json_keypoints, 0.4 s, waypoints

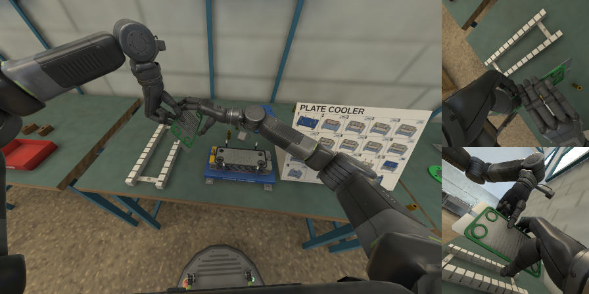R 510 88 208, 11 81 -57, 15 56 82, 96, tips 16 -12 122, 22 107 122, 4 107 123, -13 108 120, -29 107 100. L 482 112 240, -11 -64 -76, -12 -75 65, 0, tips 15 -37 124, 23 -52 125, 5 -51 124, -10 -43 56, -22 -42 51. Base. Head -3 46. Camera 91 -3 538, 67 -3 -75, -5 -100 0
{"right": {"points": [496.7, -9.1, 276.3, 501.6, 56.0, 160.2, 519.0, 120.6, 255.0], "thumb": [15.6, -12.4, 122.2], "index": [21.6, 107.1, 122.4], "middle": [4.1, 107.5, 122.9], "ring": [-12.8, 107.6, 119.9], "little": [-28.7, 107.4, 100.1]}, "left": {"points": [494.3, 188.8, 331.2, 480.4, 104.8, 246.0, 482.9, 119.9, 233.1], "thumb": [15.0, -37.5, 124.0], "index": [23.4, -51.7, 124.9], "middle": [5.0, -50.7, 124.1], "ring": [-10.0, -43.1, 55.9], "little": [-22.2, -42.2, 50.8]}, "base": [0.0, 0.0, 0.000], "head": [-0.047, 0.804]}

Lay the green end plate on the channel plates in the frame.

{"right": {"points": [496.8, -9.0, 276.6, 503.6, 63.1, 170.5, 517.2, 113.8, 245.0], "thumb": [18.1, 7.3, 126.8], "index": [22.3, 94.5, 125.4], "middle": [3.1, 96.4, 124.5], "ring": [-15.1, 94.9, 122.1], "little": [-29.3, 104.4, 102.8]}, "left": {"points": [494.3, 189.1, 331.5, 480.5, 105.0, 246.5, 483.0, 120.1, 233.5], "thumb": [17.0, -57.4, 116.0], "index": [21.2, -40.9, 120.1], "middle": [5.3, -43.2, 119.2], "ring": [-10.1, -43.3, 55.9], "little": [-21.8, -42.2, 50.7]}, "base": [-0.1, 0.2, 0.000]}
